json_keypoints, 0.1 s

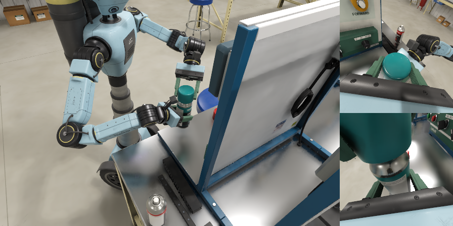R 449 -275 152, 55 70 -46, 79 -62 -1, 65. L 449 -288 265, 2 -83 -56, -100 -2 0, 64. Camera 530 -920 793, -16 69 -71, 97 24 2
{"right": {"points": [383.2, -359.4, 206.3, 415.7, -249.1, 151.8, 482.4, -301.7, 151.3]}, "left": {"points": [446.7, -188.8, 331.5, 406.7, -289.3, 264.6, 491.1, -287.4, 264.5]}}

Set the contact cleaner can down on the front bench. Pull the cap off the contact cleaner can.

{"right": {"points": [382.9, -359.7, 206.9, 419.4, -252.4, 152.6, 478.4, -298.8, 152.2]}, "left": {"points": [446.0, -188.0, 352.5, 411.0, -288.5, 285.6, 485.4, -286.8, 285.6]}}
